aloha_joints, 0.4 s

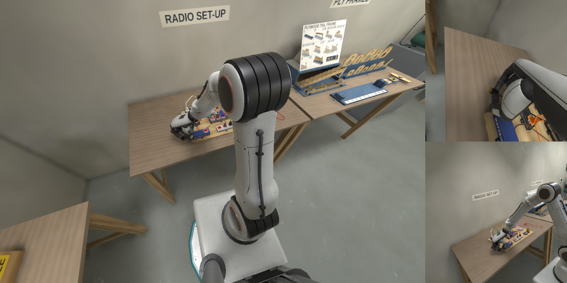R joints -7 18 120 -109 -37 91, 558 181 29, -3 1 -100, 56 83 -1, 3, tips 24 48 154, 26 82 156, 9 63 91, -14 59 81, -31 59 73. Torso joints 508. Base. Camera 12 139 714, 57 -15 -81, -25 -97 0
[-0.123, 0.322, 2.093, -1.904, -0.647, 1.580, 0.02, 0.024, 0.048, 0.154, 0.026, 0.082, 0.156, 0.009, 0.063, 0.091, -0.014, 0.059, 0.081, -0.031, 0.059, 0.073, 0.508, 0.000, 0.000, 0.000]

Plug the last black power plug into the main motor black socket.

[-0.091, 0.300, 2.074, -1.959, -0.738, 1.627, 0.00, 0.025, 0.052, 0.153, 0.027, 0.079, 0.155, 0.009, 0.063, 0.091, -0.014, 0.059, 0.081, -0.030, 0.059, 0.074, 0.508, 0.000, 0.000, 0.000]
